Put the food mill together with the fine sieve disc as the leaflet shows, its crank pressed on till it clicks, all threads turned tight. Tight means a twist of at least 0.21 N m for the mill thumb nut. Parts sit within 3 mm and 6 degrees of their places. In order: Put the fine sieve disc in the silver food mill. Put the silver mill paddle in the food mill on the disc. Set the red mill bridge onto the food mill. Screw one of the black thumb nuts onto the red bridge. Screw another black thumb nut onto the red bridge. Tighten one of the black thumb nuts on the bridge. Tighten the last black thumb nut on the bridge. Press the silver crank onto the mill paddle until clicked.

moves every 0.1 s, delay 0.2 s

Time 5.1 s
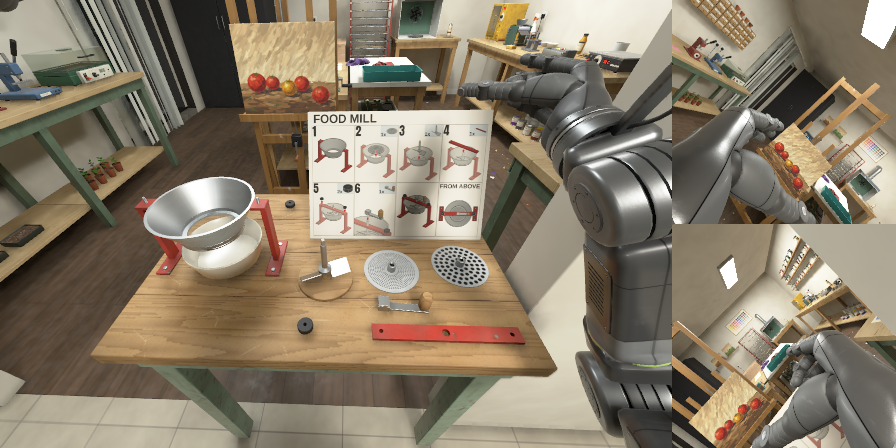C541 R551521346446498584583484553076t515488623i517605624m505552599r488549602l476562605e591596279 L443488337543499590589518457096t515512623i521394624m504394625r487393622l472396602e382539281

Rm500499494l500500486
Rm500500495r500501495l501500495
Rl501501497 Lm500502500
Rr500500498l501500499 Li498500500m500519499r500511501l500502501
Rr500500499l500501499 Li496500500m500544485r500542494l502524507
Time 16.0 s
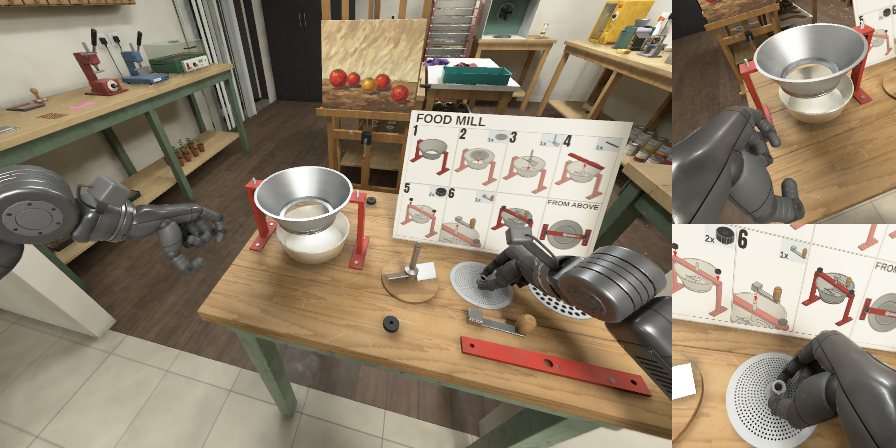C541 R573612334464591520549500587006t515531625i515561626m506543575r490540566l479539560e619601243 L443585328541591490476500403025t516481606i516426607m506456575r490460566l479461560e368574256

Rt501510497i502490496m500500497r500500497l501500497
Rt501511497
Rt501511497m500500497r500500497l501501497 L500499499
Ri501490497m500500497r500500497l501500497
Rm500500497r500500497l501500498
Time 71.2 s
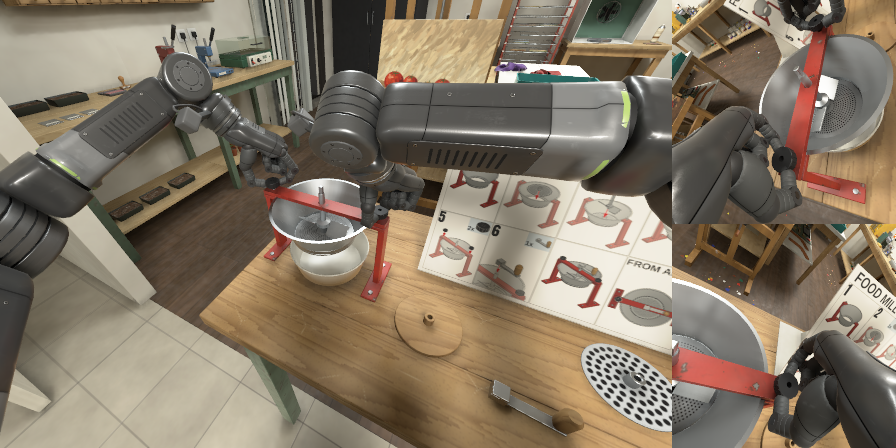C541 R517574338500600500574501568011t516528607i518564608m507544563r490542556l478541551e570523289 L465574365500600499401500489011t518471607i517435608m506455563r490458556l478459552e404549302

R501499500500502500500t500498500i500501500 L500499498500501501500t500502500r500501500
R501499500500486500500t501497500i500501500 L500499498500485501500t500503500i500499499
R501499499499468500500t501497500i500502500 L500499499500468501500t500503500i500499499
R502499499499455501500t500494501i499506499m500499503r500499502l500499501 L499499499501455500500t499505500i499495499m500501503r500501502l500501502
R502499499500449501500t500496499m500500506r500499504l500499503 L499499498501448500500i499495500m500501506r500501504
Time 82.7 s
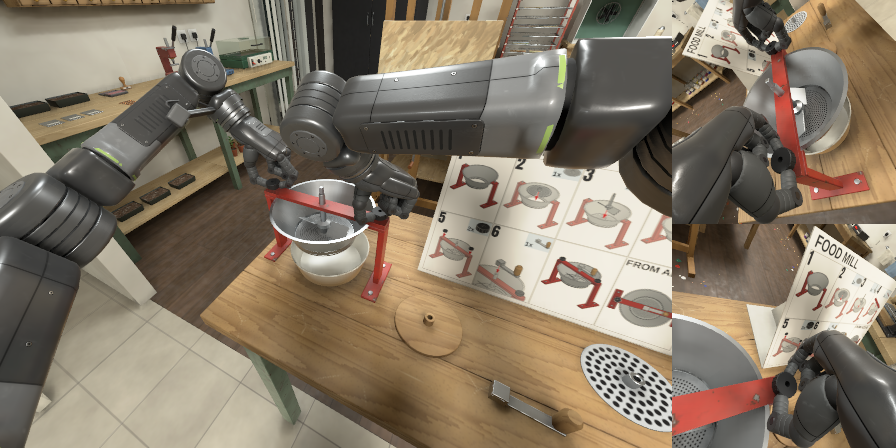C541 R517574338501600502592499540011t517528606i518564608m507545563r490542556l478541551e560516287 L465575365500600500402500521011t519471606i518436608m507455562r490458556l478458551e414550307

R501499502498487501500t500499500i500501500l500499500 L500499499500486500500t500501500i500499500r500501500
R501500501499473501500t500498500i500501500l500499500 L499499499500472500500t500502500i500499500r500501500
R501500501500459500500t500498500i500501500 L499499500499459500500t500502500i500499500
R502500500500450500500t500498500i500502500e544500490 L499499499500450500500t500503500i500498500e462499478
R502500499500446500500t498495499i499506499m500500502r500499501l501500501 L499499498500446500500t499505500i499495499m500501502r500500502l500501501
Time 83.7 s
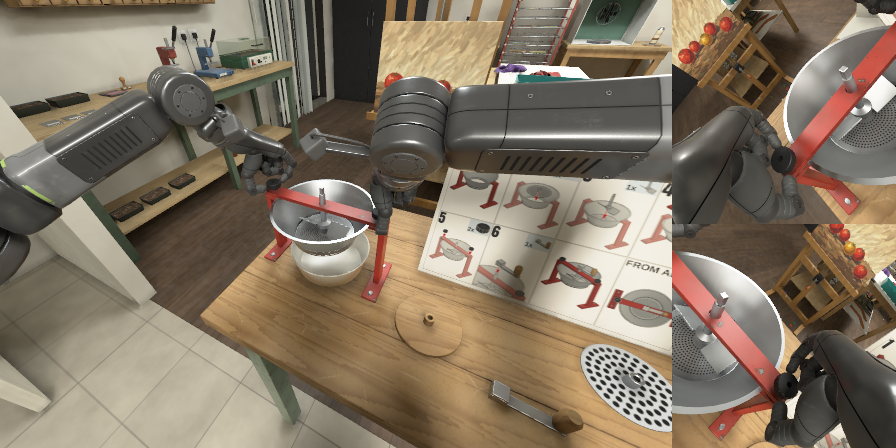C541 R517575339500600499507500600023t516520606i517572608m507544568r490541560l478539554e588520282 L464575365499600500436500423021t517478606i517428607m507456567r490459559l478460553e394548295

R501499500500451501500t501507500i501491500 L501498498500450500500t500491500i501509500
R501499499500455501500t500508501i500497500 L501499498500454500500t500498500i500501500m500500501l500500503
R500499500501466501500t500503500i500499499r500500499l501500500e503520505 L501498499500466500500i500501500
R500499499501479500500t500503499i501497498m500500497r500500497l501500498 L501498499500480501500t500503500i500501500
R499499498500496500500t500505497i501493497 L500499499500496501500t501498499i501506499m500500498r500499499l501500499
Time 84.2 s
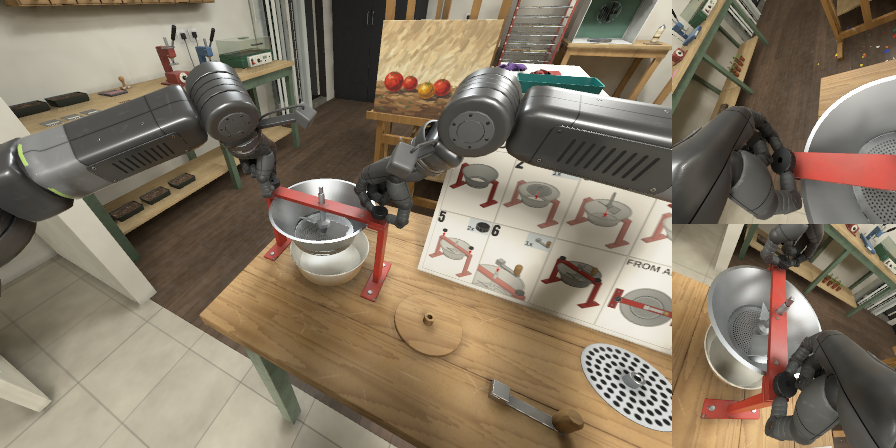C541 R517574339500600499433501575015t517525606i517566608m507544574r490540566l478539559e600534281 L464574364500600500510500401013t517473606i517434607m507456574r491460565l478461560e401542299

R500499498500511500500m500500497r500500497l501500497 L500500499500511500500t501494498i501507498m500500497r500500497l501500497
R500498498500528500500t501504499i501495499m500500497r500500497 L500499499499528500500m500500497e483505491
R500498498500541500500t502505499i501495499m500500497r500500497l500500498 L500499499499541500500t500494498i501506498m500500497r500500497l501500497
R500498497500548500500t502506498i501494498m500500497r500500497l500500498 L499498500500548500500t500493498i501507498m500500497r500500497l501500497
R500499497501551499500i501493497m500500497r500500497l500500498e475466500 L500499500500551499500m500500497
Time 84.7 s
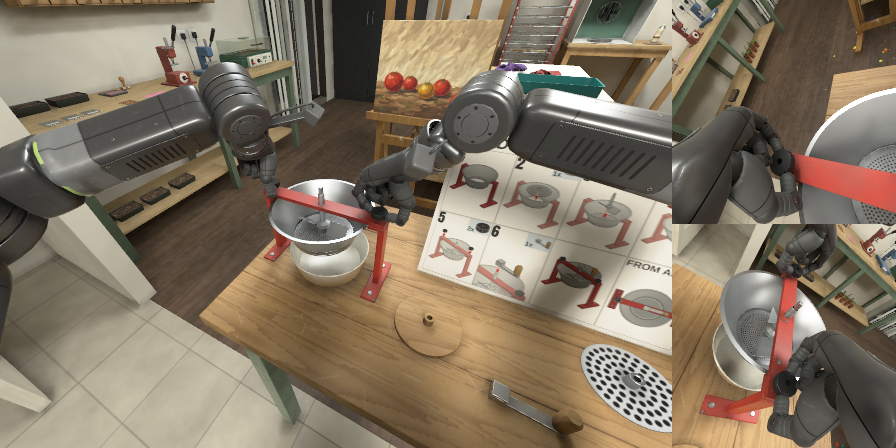C541 R516575339500600499428500570012t516528606i518566607m507544570r490540562l479539556e600534280 L464575364500600500517500401013t517474606i518436607m507456571r491460563l479461557e401541299

R500499498501552499500t501507497i501492497m500500497l500501498 L500499500500552499500t500493498i502509497m500500497r499500497l500500498
R499498498501553499500t501507498m500500497r500501498l500501498 L500499500500552499500m500500497l500500498
R499498499500553500500e454480511 L501499501500552499500m500500497r500499497l500500498e508510507
R499498499500554500500m500501498r500501498l500501498 L501499500500554500500
R500499499500555499500 L501499500500555500500t499494497m500499497l500499499
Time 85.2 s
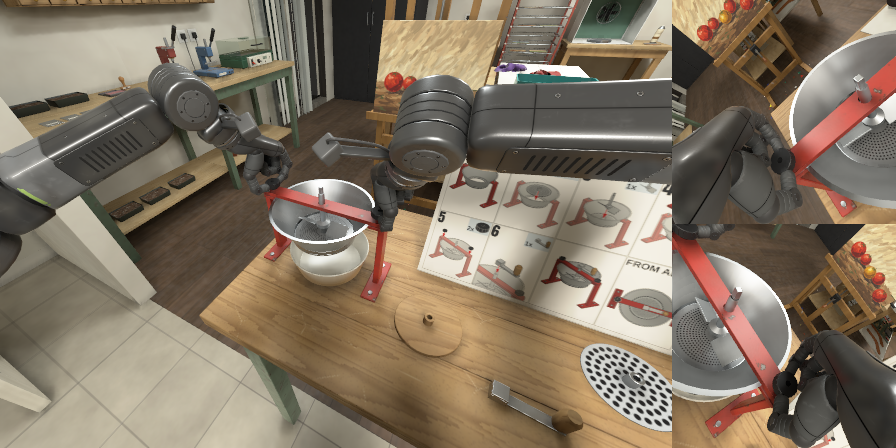C541 R517575339500600499507501600011t517529606i518565607m507544565r490540558l479540553e588519281 L464574364499600500436499423011t518472606i518436608m507456567r490460559l479461554e394548295

R500499499500553499500e448496511 L501500500500553499500
R499499500501547499500t502505498i501495498r500501500 L501499500500547499500t499496498i500506497m500500499
R500498500501535499500t500501500i500499500r500500501 L501499499500534499500t500499500i500502500m500501501l500501500
R500499500500520499500t500499500i500501500l500500501 L501499499500519500500t500501500i501500500m500501502
R501499500500503499500t500498500i500501500 L500499499499503500500t499502500i500499500
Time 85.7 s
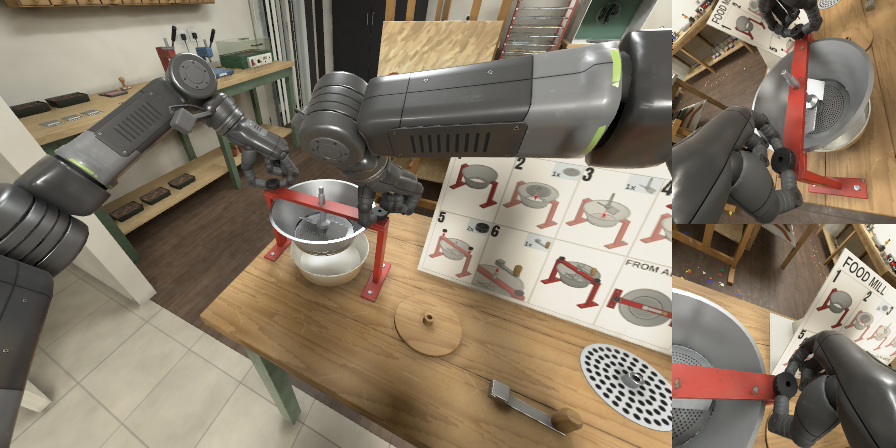C541 R517575338499600500582501557012t516528606i518565607m507545563r491541556l478541551e565515286 L465575365500600501400500503011t519471606i518435608m507455563r491459557l479460552e408551304

R501499500500487500500t501498500i500502500 L500499499499487501500t499503500i500499499e489499495
R502498499500470500500t501497500i500502500 L499499498500470501500t499503500i500498499
R502498499500457500500t500495501i499504500m500499503r500500502l500499501 L499499498500457500500t499505500i499495500m500500502r500500502l501500502
R502499499500450500500t500496500m500499507r500498503e545501490 L499499498500449499500t499503500i499495500m500500506l501500503e462498478
R501499500500447501500m500498507r500499506l501498503 L500499498500446499500m500500506r499500505l501501503
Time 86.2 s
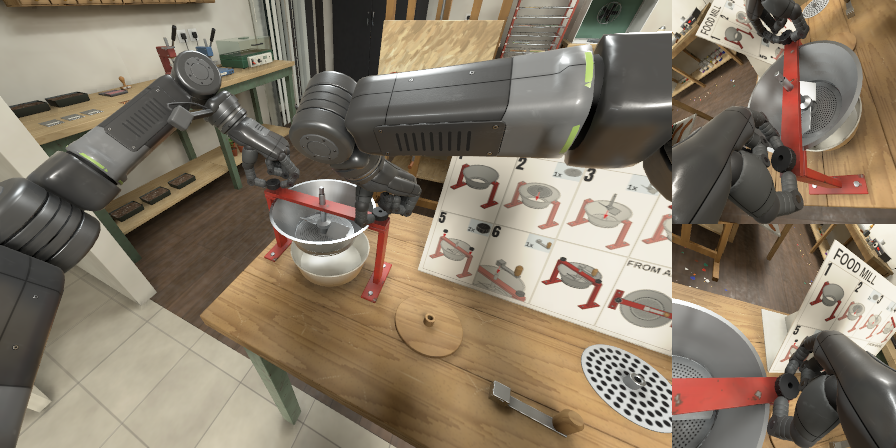C541 R517575338500600500584500554015t516526607i517567608m507545563r491541557l478541552e565515285 L465575365500600500400500506015t518474607i518433608m507456565r491459557l478461552e407550304

R501498500500447501500t501500499i500501500m500500506l501499506 L501498498501447500500i499499500m500500506l500499504
R502499500500447500500m500500504e545519490 L501498498500447500500i500501500l500500504
R502500500500448500500m500501503r499500502 L501498498500447499500m500500503r500500502
R500500500500449501500l500500502 L500498498500448499500r500500502l500500502
R500499500500449501500t501505500i501495500r500501502 L500498498501449500500t500495500i500505500r500500503e517484509
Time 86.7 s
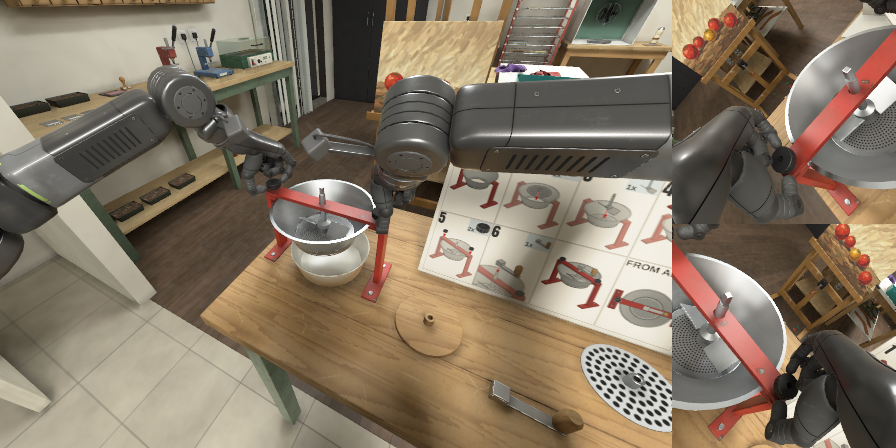C541 R517574339501600500502500600020t516522606i517571608m507543572r491540564l479539558e589520281 L464575365499600500439499421021t517478607i517428608m507456573r490459562l479461557e394547295

R501499500500450501500t501510500m500500501 L501498498500450500500t500490500i500505500
R501499500500457501500i501495500 L501498498500456500500t500492500i500505500
R500500500500469501500t500499500i500495500 L501499498500468500500t500503500i501505500
R500499500500484500500t499496499i500499499 L501499500500483500500t501504499i500501499
R500500500500499500500t499499499i500496498m500500498r500500499l500500499e499498500 L501500500499499500500t502500498i501503498m500500499r500500499e503496501
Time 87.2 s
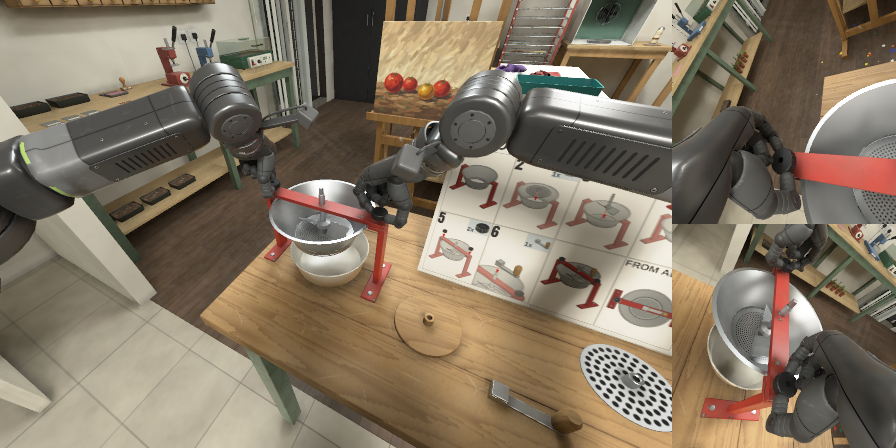C540 R516575339500600500426500567012t518529607i518567608m507544574r490540566l479539560e600535281 L464575364500600500520500402013t516472607i517433608m507456574r490459566l478461559e401541299

R500499498500514499500t500505498i501495497m500500497r500500497l500500497 L500499499499514501500t501494497i501504497m500500497r500500497l501500497
R501499497500531499500t500506498i501494497m500500497l501500497 L500498499500531501500t501494498i501504498
R501498497500542500500t500506498i501492498m500500497r500500497 L500498500500542500500i501505498m500500497r500500497
R501498498501548500500t501506499m500500497r499500497l501501498 L500498500500548499500t499497499i500504499m500500497r500500497l501500498
R500499498501550500500t501506498m500500497l500500498e475468501 L500498500500550499500t499497499i500505499m500500497l501500498e483513491
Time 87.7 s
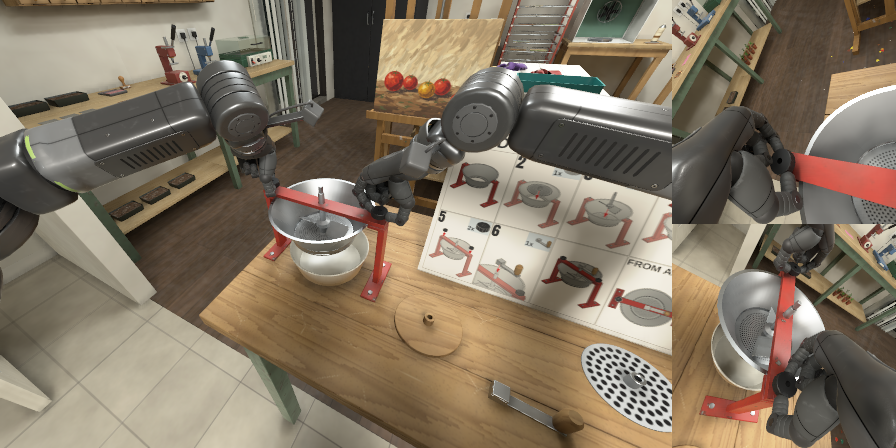C541 R516574339500600499431501572011t517528606i518564607m507544572r491540564l479539557e599532280 L464574364499600500514500401013t517474606i518435607m507456572r490460563l479461557e400540298

R500499498500551500500m500500497r500500497l500500498 L500498501500551500500t499496498i501505498m500500497r500500497l500500498
R500499498500551500500i501492497m500500497l500500498 L500499501500551500500i501506497m500500497l500500498
R500499499500553499500m500500497r500501497l500501498e452479510 L501499501500553499500t499495498i502509497m500500497r500499497l500500498
R500499499500553499500 L501499501500553499500t499494498m500500497l500499498
R500499499500554499500m500500497r500501498l500501498 L501499500500554499500m500500497r500499498
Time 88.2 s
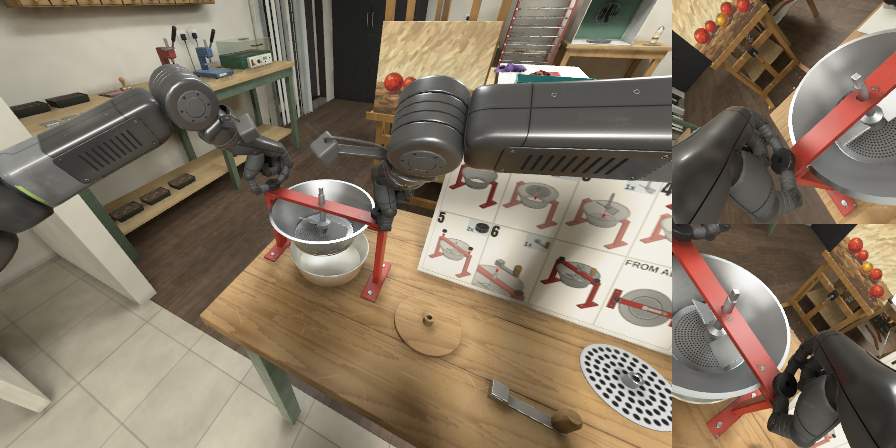C540 R517575339499600499509501600011t517528606i518564608m507544567r490540560l479540554e587519281 L464575365499600500434499425011t518472606i518436607m507456567r490460559l479461554e394547295

R500499499500553499500e449498512 L502499500500553499500e538501523
R500499499500546499500 L502499499499546500500m500499498r500499499l500499499
R500499500500533499500t502506497m500501499r499501499l500501499 L501499499500533500500
R501499500499520500500 L501499499500520500500
R501499500 L500499499r499499499l500499499
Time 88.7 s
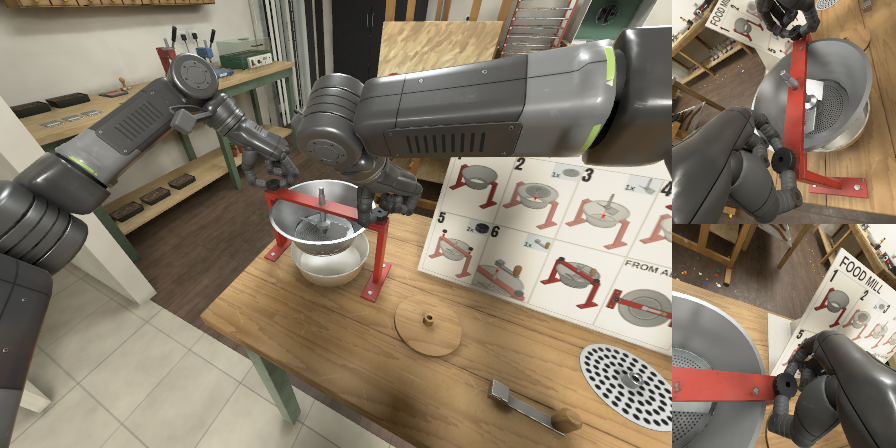C540 R517575339500600501583500556011t516528607i518564608m507544563r490541557l478541552e564515286 L465575365500600501400500504011t518472607i518436608m507456563r490459557l478459552e408550305

L500499499499503500500
hold
hold
R501499499500500500500
hold
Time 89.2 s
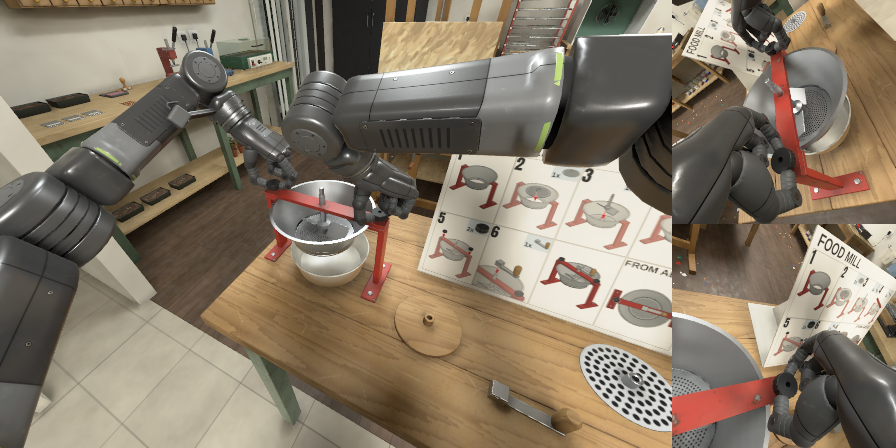C540 R517575339500600500592500540011t516528606i518564608m507545562r490542556l478542551e560516287 L465575365500600501402500522011t518472607i518436608m507455562r490457556l478458551e414549307

hold
hold
R501499499500500500500
hold
hold
hold
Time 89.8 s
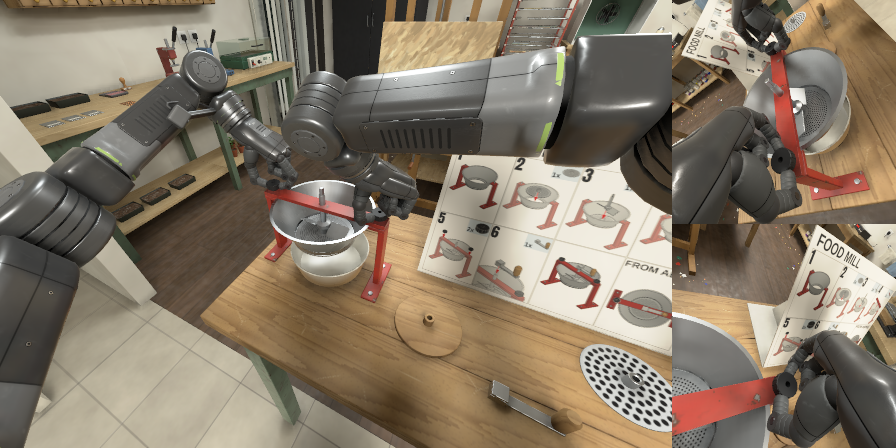C540 R517575338500600501592499540011t517528606i518564608m507545562r490542556l478542551e560516287 L465575365500600500402500522011t518472607i518436608m507455562r490457556l478458551e414549307

hold
R501499500499494500500t501503499i501495498 L500499500500494500500t499497499i500505498
R501499501499486500500t500501500i500499500 L499499500500486500500t500499500i500501500
R501499501499472500500t500499500i500501500 L499499499500471500500t500501500i500499500
R501500502500459501500t500498500i500501500e536497492 L499500499499458500500t500502500i500499500
R502500501500450501500t500497499i500502499 L499500499499450500500t500503500i500499500
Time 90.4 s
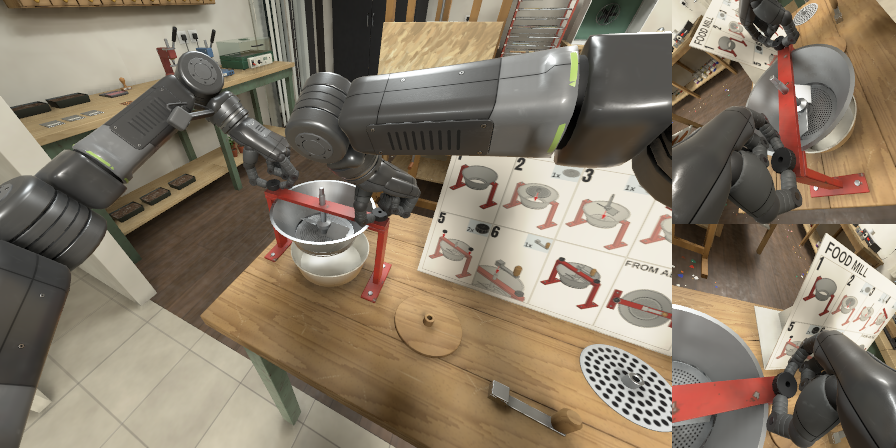C540 R517575339501600500586500552012t517528607i517565609m507545562r490542556l478542551e562516287 L465575365500600501400500509012t518472607i518434608m507455562r490457556l478458551e411550306

R502499500500446500500i500502499 L499499499500446500500t500503500i500498500e467493478
R502500499500446500500t498495500i499506500m500499504r500499502l500499501 L500498498500445500500t499505499i499495499m500501504r500502502l500501501
R502499499500446501500t498495500i499505500m500498507r500499504l501498505e548518489 L500498497500447499500t499503499m500502507r500502506l501503503
R501499499500447501500t499497500m500499508l500499503 L501499497500448499500m500502507r500500505l501502504
R500498499500449501500t500501500m500500506r500499506l501499505 L501499498501449499500t499500500i499500500m500500506r500500503l501501506
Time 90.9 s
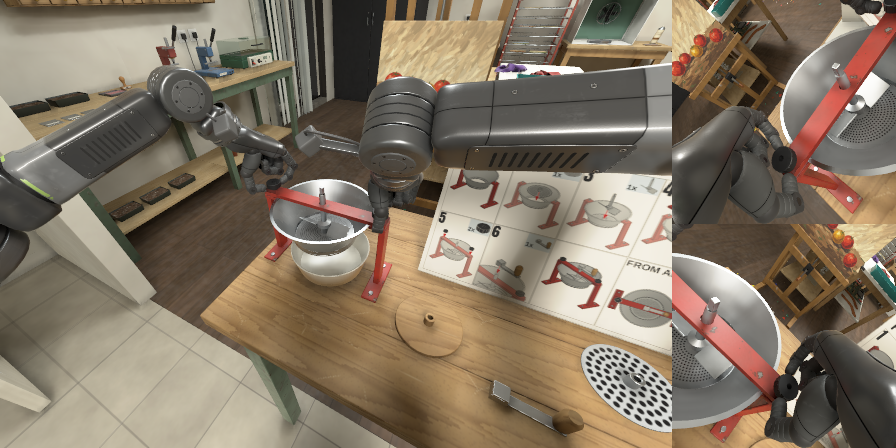C541 R517575339501600500516500599020t517523607i517570608m507544565r490541557l478541552e583517282 L464575365499600500430499429019t518477606i518430608m507456565r490459557l478459551e395548296

R500499500500450501500t501504500i501496500m500500505r500499506l501499505 L501499498501450500500t500497500i500504500m499499506r500501506l501501506
R501499501500451501500t501509500i501490500e519529501 L500498498500451500500t501491500i501509500e522484512
R501499500501454501500t501506500i500499500 L500498498500453500500t500497500i500501499m500500502r500500503l500500502
R500498499501465501500t500503499i500498499m500500499r500500499l500500499 L501498498500465500500t500501500i500501500r500500501
R500499499500478500500t500504497i501497497m500500497r500500497l500500497 L501499499500479500500t500504500i501505500
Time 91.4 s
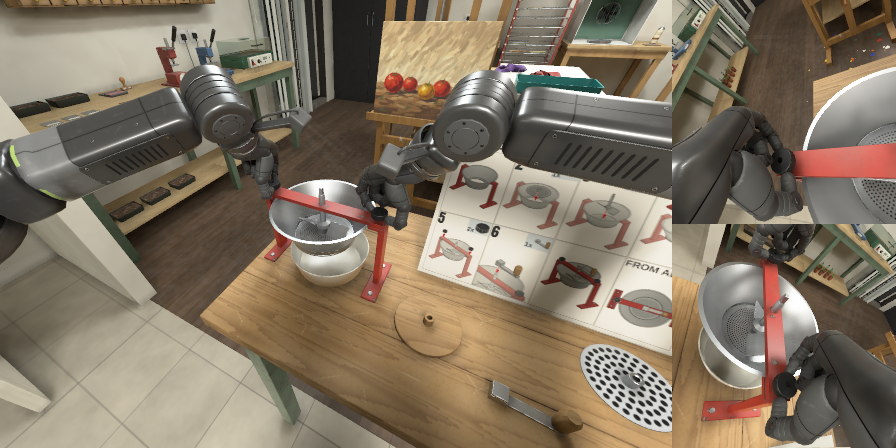C540 R517575340500600499434501575014t517526607i517566608m507543574r490540566l479539559e599530280 L464575364500600500509500400013t517473606i517434608m506457574r490460566l479461559e398542297

R500499499500495500500t500506497i501493497 L500499500499495500500t500500499i500504500
R499499498500510500500t500502499i500497498m500500497r500500497l501501497 L499499499499509500500t500495499i501505498m500500497r500500497l501500498
R500498497500526500500t500502500i500498500m500500497r500500497e500480494 L500498498500526500500t501492498i501506497
R500499498500539500500m500500497l501501498 L500498499500539500500m500500497r500500497l501499497
R500499498501547500500t501503500i500497500m500500497r500501497l500500498 L500499500500547500500t500492498i501508498m500500497r500500497e477511487
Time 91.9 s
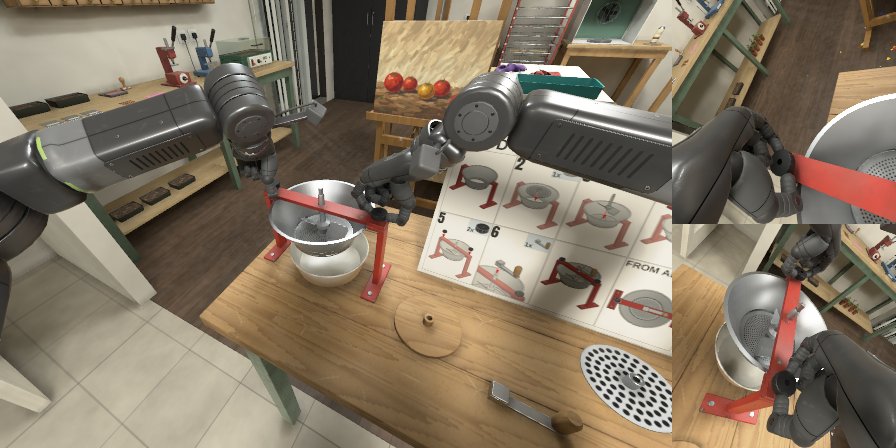C541 R517575340500600499423500564012t517528605i518566607m507543570r490540562l479540556e600536281 L464575364500600500525500403013t517475606i518436607m506457573r490460564l479461558e403540300

R499499498501550500500t502503499i501496499m500500497l500500498 L500499500500550500500i501508497m500500497l501500498
R499499498500551499500t502504498i501495498m500500497r500501497l500500498e466470505 L500499500500551500500m500500497r500500497l500500498
R499499499500551499500t502505498m500500497l500501498 L500499500500551499500m500500497l500500498
R499499499500553499500t502506498i501494498m500501498r500501498 L500499501500553499500m500500497r500499497l500500498
R499499499501554499500l500501499e449483511 L501499501500554499500
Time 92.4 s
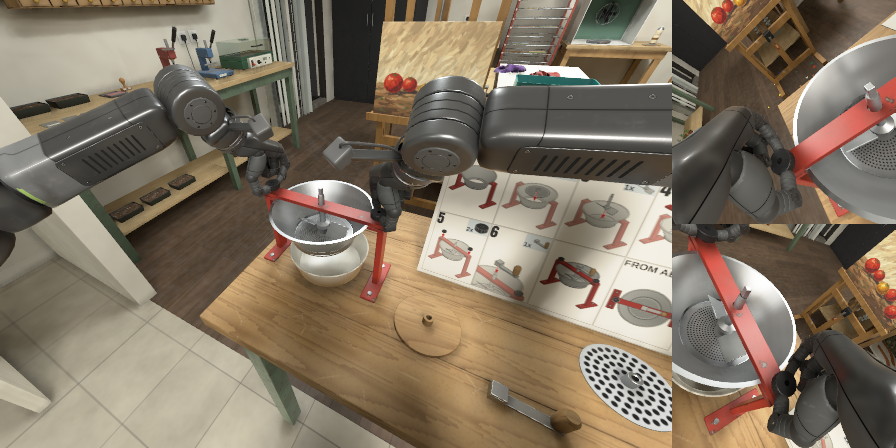C540 R517575339500600499494501600011t516528606i518565607m507543565r490541558l478540553e592521280 L464575365499600500446499416011t518472607i518436608m506457568r490460560l479460555e394545295

R498499500500554499500m500501499r500501499 L501499501500554499500m500500497r500499498l500499498
R498499501500553499500m500501499r500501499 L501499500500552499500
R499499501500549499500t502505498i501496498e453502511 L501499500500549500500t499495498i501507498e540498522
R499499501500538499500t501502499i500498499 L501499500500537500500t500499499i501502499m500500501l500501501
R500499501500523499500t501499500i500501500m500499501r500499500 L501499500499523500500t500501500i500500499m500500502r500500501
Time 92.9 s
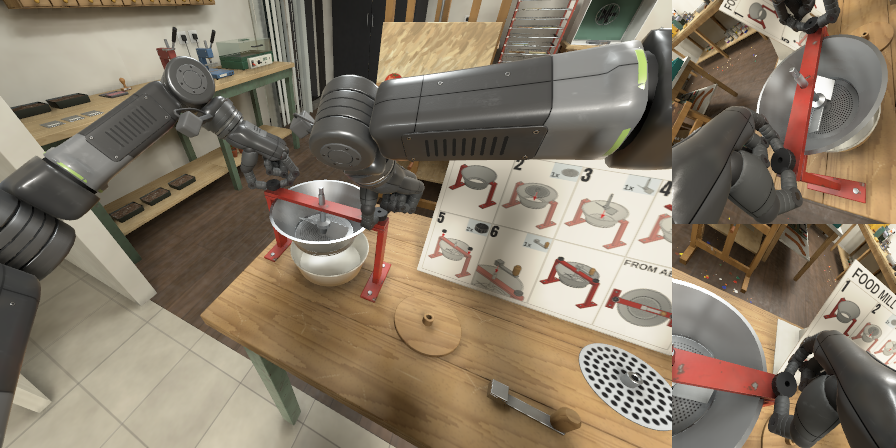C540 R517575339499600500576501565011t516528606i518565607m507545563r490542556l478542551e569514285 L465575365500600501400500492011t518472607i518436608m507457564r490459558l478459552e403551302

R501499501500506500500t501498500 L500499499499505500500t499502500i500499500
R501499501500491500500t501497500i500501500 L500499499500490500500t499503500i499499500
R501499501500473500500t501497500i500502500 L499499498500472501500t500503500i500498500
R502499500500459500500t501495501i499505500m500500502r500500502l500499501e534495492 L499499498500458501500t499505500i499495499m500500501r500500501l501500501e463500481
R502499499500450500500t501496500m500499506r500499504 L499498498500449500500t499503500i499495499m500500505r500501503l501500502
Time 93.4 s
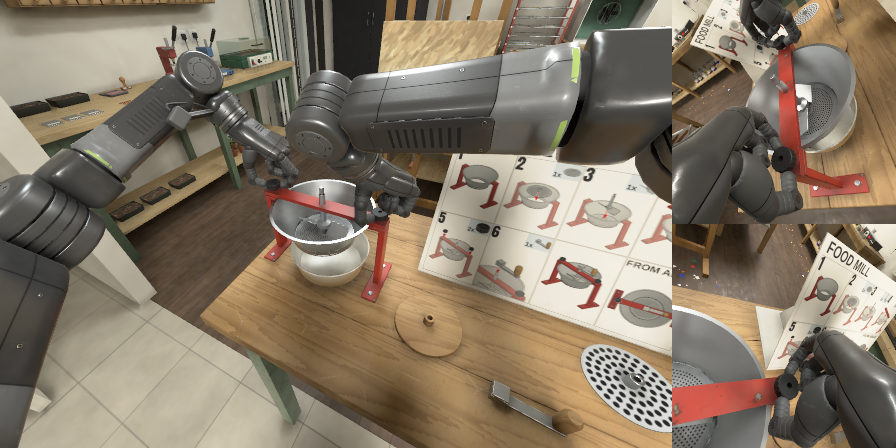C541 R516575339500600500588500547014t515526606i517566608m507544564r490541556l478542551e561515286 L465575365500600500401500513014t518474607i517433608m506457565r490459558l478460553e411550305

R502498498500447500500t501498500m500500506r500499503l501498505 L500497497500446499500m500500506r500502503
R501499499500447500500m500500506r500499506l500500504e549513490 L501499497500447499500i500499500m500500506r500502503l500500502
R502499500500447501500m500500505l500499503 L501499498500448500500i500501500r500500502
R501499500500449501500r500500504l500500502 L501499499500449500500m500500502r500500502l500500502e497485495
R501500500500449501500r500500502 L500498498501449500500r500500502
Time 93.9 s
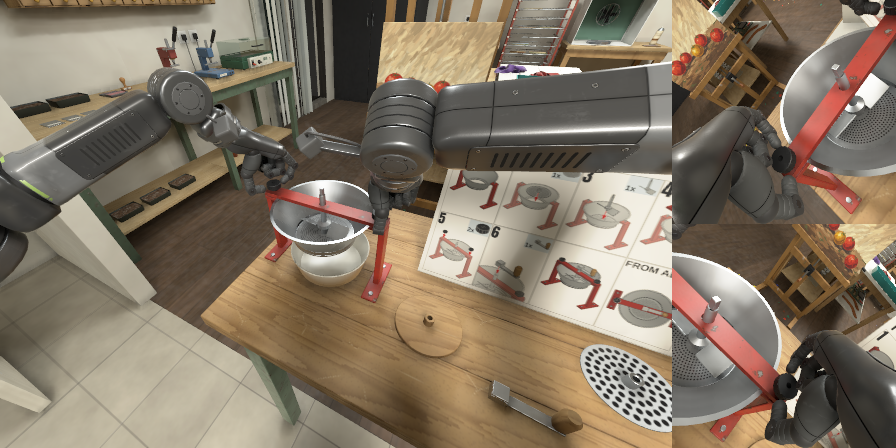C540 R517575339501600500515500599021t516522606i517571608m507543571r490540562l478540556e583516282 L464575365500600500430500429021t517478607i517428607m506457572r490461562l479460556e395548296

R500499500500450500500t501503500i501497500r500500502l501499503e526528498 L500498498501450499500t500497500i500503500m500500501r500499503l501500503
R501499500500451500500t501509500i501495500 L501499498500451499500t500491500i501508501
R500499500500455501500t501510500 L501498498500454500500t500497500i500501500
R501500500500466501500t500502500i500495500 L501500498500465501500t500501500i500501500
R501499500500478501500t499495499i500495500 L501499499500478500500i500502499e517491508
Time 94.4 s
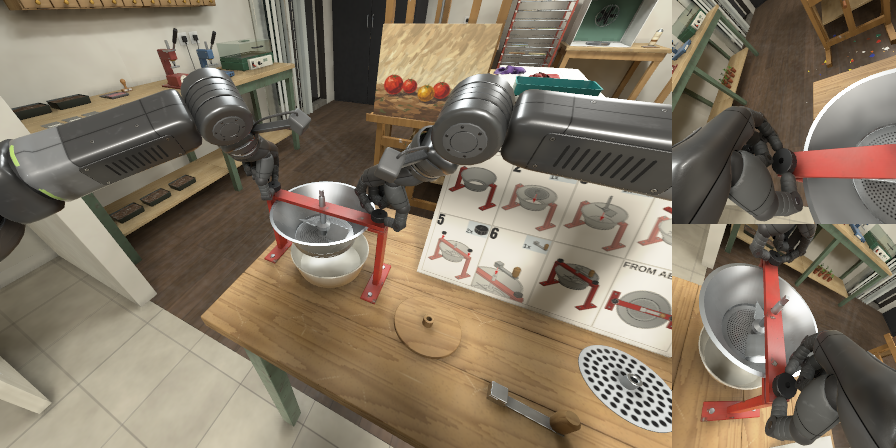C540 R517576340501600500434501575014t517527607i518568608m507543574r490540566l479539559e599530280 L464576365501600500509500400013t517473607i517433608m506457574r490460566l479461559e398541297

R500500500500495500500t499496499i500499499e500503501 L500499500499494500500t501498498i501506498m500500499r500500499l500500499
R500500499500509500500t500501499i501497498m500500499r500500499l500501499e500491497 L499498499499509500500t500494497i501508497m500500497r500500497l500500497
R500497497500526499500t500506498i501495497m500500497r500500497l501500497 L500498499500526500500t500494498i501506498
R501499497500539499500t501507498i501494497l501500497 L500498499500540500500t500495499i501504499m500500497r500500497l501500497
R500499498500547500500t501506498i501492497m500500497r500500497l501500497 L500498500500547500500i501505498m500500497r500500497
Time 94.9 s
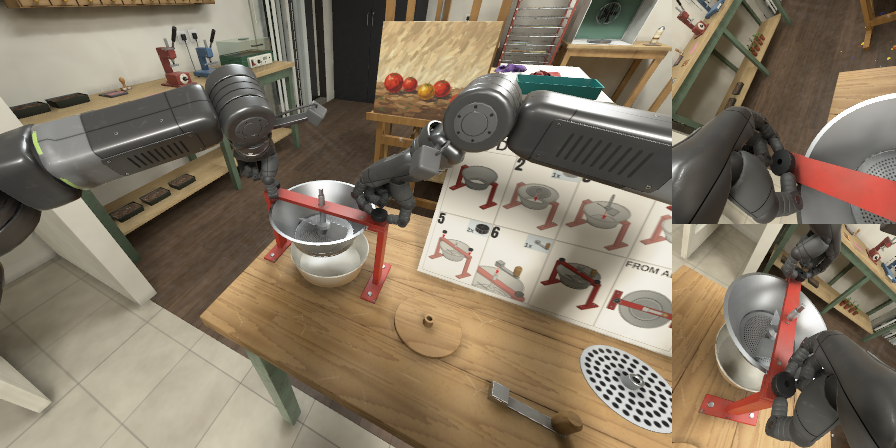C540 R517575340500600500423500564013t517526606i518565607m507543573r490540565l479539559e600535281 L464575364500600500525500403013t517474606i518436607m507457572r490460564l479460557e403538299

R501498498501550500500t501506499m500500497r500500497l500500497e477468499 L500498500500549500500t500495498i501506498m500500497r500500497l500500498
R501498498501551500500i501492498m500500497r500500497 L500499500500551499500m500500497r500500497l500500498
R500499498501552499500t501506498m500500497r500500497l500500498e458472507 L501499500500552499500t500493497i502509497m500500497r500500497l500500498
R500499499500552499500m500500497r500500497l500501498 L501498501500552499500m500500497l500499498
R500499499500553499500m500500497 L501498501500554500500
